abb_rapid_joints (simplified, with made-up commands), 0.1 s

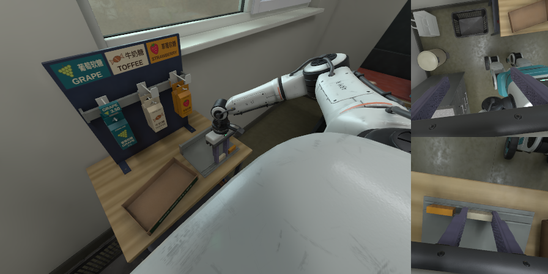R joints 82 66 -116 94 -93 63 -150, 389 -404 26, -11 0 -99, 2 100 0, 48. L joints 8 147 35 90 -24 115 -148, 257 270 626, 0 0 -100, 0 -100 0, 128. Torso joints 390. Base. Head -44 47. Camera 128 -55 619, 50 -47 -73, -69 -72 0
T_ROB_R: MoveAbsJ [82.2,66.0,-115.7,94.2,-92.7,62.7,-150.0], v10, fine, tool0;
T_ROB_R: g_MoveTo 48.4;
T_ROB_L: MoveAbsJ [8.2,146.7,34.7,89.8,-23.8,115.3,-148.2], v10, fine, tool0;
T_ROB_L: g_MoveTo 128.0;
Set_torso [389.6];
Set_base [0.0,0.0,0.0];
Set_head [-43.5,46.7];

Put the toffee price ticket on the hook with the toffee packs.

T_ROB_R: MoveAbsJ [84.3,67.7,-114.8,96.3,-92.5,65.6,-149.8], v100, fine, tool0;
T_ROB_R: g_MoveTo 46.0;
